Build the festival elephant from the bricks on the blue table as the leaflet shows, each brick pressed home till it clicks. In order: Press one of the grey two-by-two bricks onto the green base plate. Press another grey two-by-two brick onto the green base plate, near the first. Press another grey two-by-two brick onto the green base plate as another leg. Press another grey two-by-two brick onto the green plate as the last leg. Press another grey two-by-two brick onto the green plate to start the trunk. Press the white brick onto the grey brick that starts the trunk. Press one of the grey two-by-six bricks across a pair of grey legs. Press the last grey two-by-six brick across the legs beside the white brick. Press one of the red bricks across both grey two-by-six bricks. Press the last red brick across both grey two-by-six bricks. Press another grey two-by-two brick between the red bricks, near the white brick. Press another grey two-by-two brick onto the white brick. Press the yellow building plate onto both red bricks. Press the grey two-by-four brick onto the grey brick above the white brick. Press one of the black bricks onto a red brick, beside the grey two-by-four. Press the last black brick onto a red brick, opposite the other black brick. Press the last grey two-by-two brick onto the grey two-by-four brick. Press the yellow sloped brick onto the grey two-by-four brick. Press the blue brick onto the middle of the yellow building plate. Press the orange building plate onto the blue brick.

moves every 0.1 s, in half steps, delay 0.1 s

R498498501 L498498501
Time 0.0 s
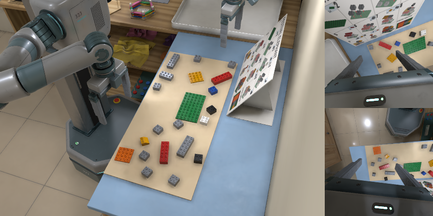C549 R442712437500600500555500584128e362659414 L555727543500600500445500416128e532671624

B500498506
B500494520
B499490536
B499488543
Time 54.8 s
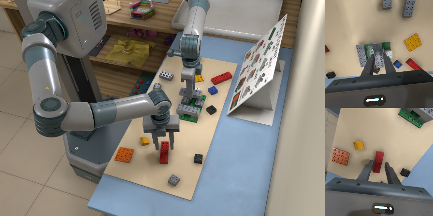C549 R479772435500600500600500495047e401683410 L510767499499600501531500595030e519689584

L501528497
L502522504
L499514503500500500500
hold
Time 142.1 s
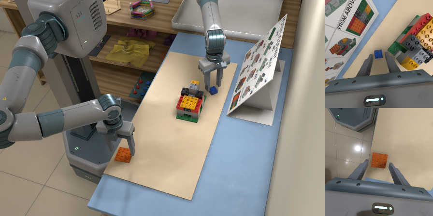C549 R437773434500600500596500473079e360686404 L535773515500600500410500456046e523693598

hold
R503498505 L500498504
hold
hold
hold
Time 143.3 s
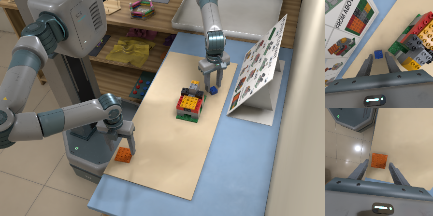C549 R438773435500600500596500473079e361686404 L535776515500600500410500456046e523694598

L499512503
hold
hold
L499498503500500500460
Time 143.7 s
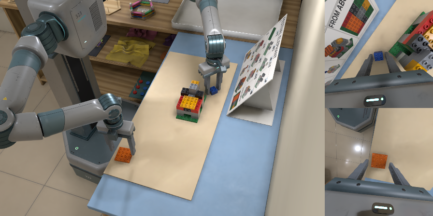C549 R438773435500600500596500473079e361686404 L535779515500600500410500456046e523696598

L499498503500500500460
L499498503500500500460
L499498503500500500490
R499498503 L499494503500500500490
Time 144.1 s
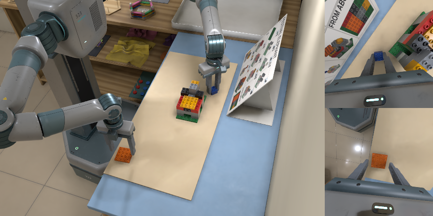C549 R438773435500600500596500473079e361686404 L535779515500600500410500456030e523696598

L499468503500500500490
L499440503
L499418503
L496410502e502450499
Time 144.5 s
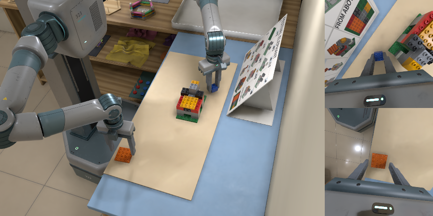C549 R438773435500600500596500473079e361686404 L535774515500600500410500456030e523694598

L487400491500492500500e498444487
L476392478500482500500e494436478
Re504494500 L460398463500470500500
L449412453500462500500
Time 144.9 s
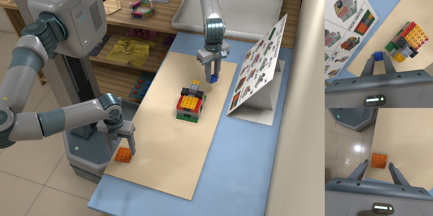C549 R438773435500600500596500473079e361686404 L532755512500600500414500449030e523682597

L442432448500458500500
L441448446500456500500
L440462444500454500500
L440472444498454501500
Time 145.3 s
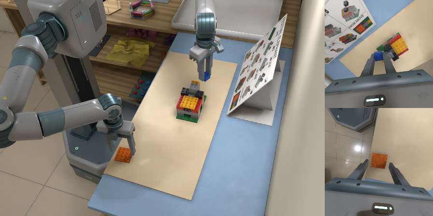C549 R438773435500600500596500473079e361686404 L523745503500600500428500431030e521677590

L440482444498454501500
L441492446498456501500
L441512446500456500500
L445532449500458500500e475514439
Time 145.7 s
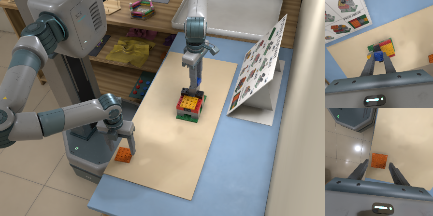C549 R438773435500600500596500473079e361686404 L512743492500600500452500412030e516675578

L459548460500468500500e480522454
L474552477498480501500
L487538491
hold
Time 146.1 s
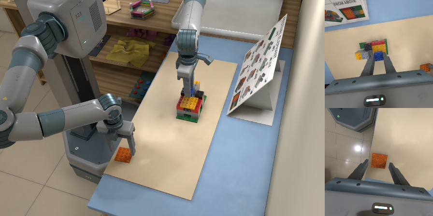C549 R438773435500600500596500473079e361686404 L507751487500600500465500406030e514677572

hold
hold
L499498503
L499504503
L499528503
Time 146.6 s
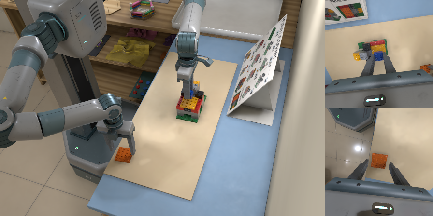C549 R438773435500600500596500473079e361686404 L506752486500600500466500406030e514679572

L499554503
L498556501
L500538500
L498514501
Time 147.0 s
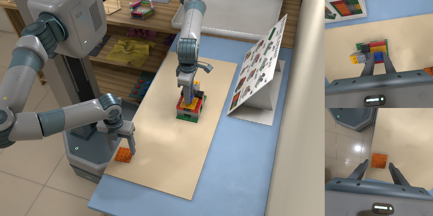C549 R438773435500600500596500473079e361686404 L506760486499600500466500406030e514684571

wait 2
L499500503500500500500
hold
L499502503
L499510503
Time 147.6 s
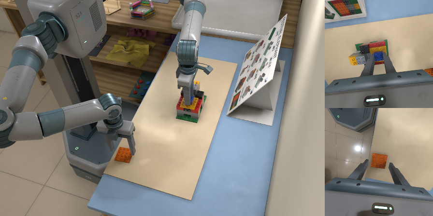C549 R438773435500600500596500473079e361686404 L506761486500600500466500406030e514685571

L499520503
L499520503
hold
L499508503
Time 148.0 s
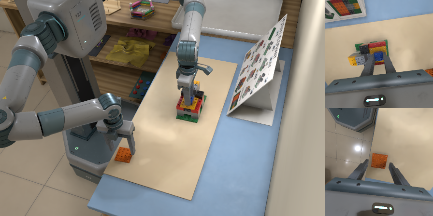C549 R438773435500600500596500473079e361686404 L506762486500600500466500406030e514686571

L499500503
hold
hold
hold
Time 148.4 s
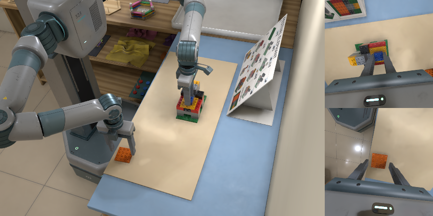C549 R438773435500600500596500473079e361686404 L506762486500600500466500406030e514686571

R499520503
R500540504
R500544504
R500530504
R499514503
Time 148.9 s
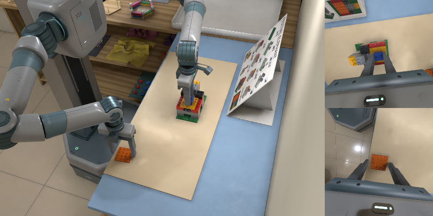C549 R438778435500600500596500473079e362688404 L506762486500600500466500406030e514685571

hold
hold
R501498502500500500460 L499500503500500500510
R501496502500500500460 L499500503500500500508
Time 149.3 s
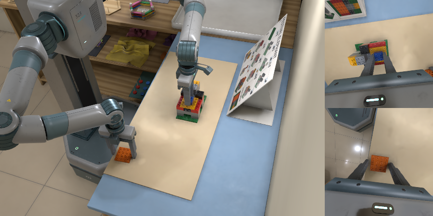C549 R438781435500600500596500473079e363688404 L506762486500600500466500406030e514685571

R499496503500500500460
R499496503500500500490 L499496503
R502494504500500500490 L499490503
R518472516500500500490 L499462503
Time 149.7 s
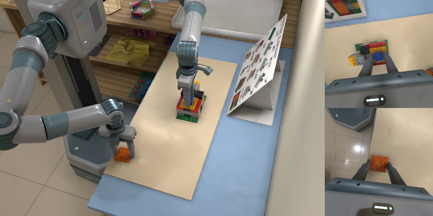C549 R438780435500600500596500473063e363688404 L506762486500600500466500406038e514686571

R540448532 L497434508e499458503
R564432551500502500500 L481422535
R579432564e604466508 L464432568
R592438572500504500500 L451450596
